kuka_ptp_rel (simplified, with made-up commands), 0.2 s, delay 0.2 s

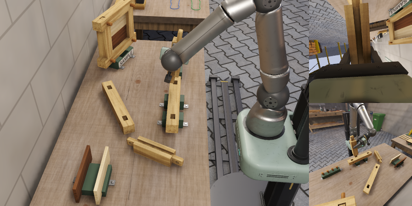R joints 19 10 24 125 -70 82 -39, 410 -179 275, -6 -91 -41, 99 -11 9, 50. Torso joints 413. Base. Camera 394 1011 1006, 7 -76 -65, -100 -9 0

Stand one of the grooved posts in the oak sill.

PTP_REL {A1 0.32, A2 1.55, A3 -0.83, A4 1.31, A5 -2.68, A6 -0.87, A7 1.22}
GRIP(39.8)
